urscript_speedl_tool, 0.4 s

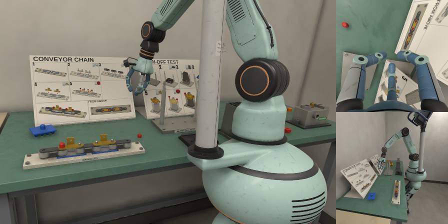R -120 244 1022, -25 97 7, -26 -14 96, 27, tips 0 -22 146, 19 11 147, -19 11 147. Base. Camera 394, 2 31 95, 100 -7 0

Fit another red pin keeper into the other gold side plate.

speedl(in_tool([-0.240, 0.126, -0.056, -0.12, 0.28, 0.96]), a=5)
rq_move(206)
set_thumb([0.000, 0.000, 0.000])
set_index([0.000, 0.000, 0.000])
set_middle([0.000, 0.000, 0.000])
set_base([0.000, 0.000, 0.000])
